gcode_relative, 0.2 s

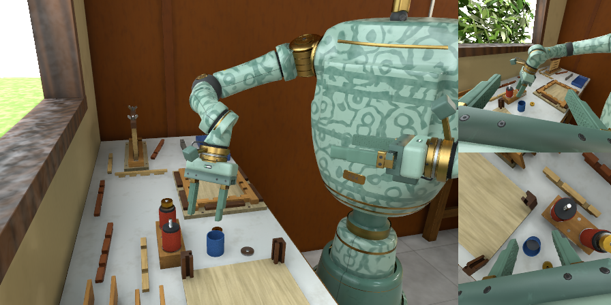R 501 -172 117, 32 14 -94, 42 -91 1, 58. L 388 92 326, 19 -98 -7, -98 -19 -9, 110. Base. Camera 937 360 527, -64 -68 -36, -73 68 2

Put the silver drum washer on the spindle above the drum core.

T1 G91 G1 X-32.7 Y16.7 Z-12.1 A-0.4 B0.5 C7.6 S57.6
